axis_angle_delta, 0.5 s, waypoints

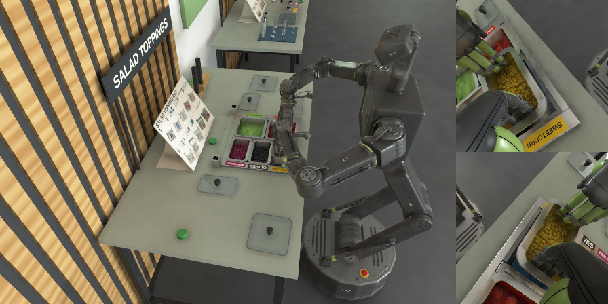R 409 -138 921, 1 -29 -96, -2 96 -29, 80, tips 15 -1 124, 21 95 125, 4 94 125, -13 93 121, -28 96 107. L 405 83 921, 0 29 -96, 0 96 29, 80, tips 15 1 125, 21 -94 126, 4 -94 125, -12 -93 122, -27 -95 107. Base. Camera 353 1199 2019, 20 -70 -68, -97 -22 -5

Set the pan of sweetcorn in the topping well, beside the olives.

right position: 0.3 -1.2 -5.3; rotation: -0.77 -0.58 -0.27 1.7; gripper: 6.5; thumb: 0.0 0.0 0.0; index: 0.0 -1.9 0.1; middle: 0.0 -1.6 -0.2; ring: 0.0 -0.3 0.0; little: 0.0 -0.1 0.0
left position: 0.2 1.1 -5.3; rotation: 0.84 -0.43 0.35 2.1; gripper: 6.5; thumb: 0.0 0.0 0.0; index: 0.0 1.7 0.0; middle: 0.0 1.7 -0.1; ring: 0.0 0.4 0.0; little: 0.0 -0.1 0.0
base: 0.0 0.0 0.0
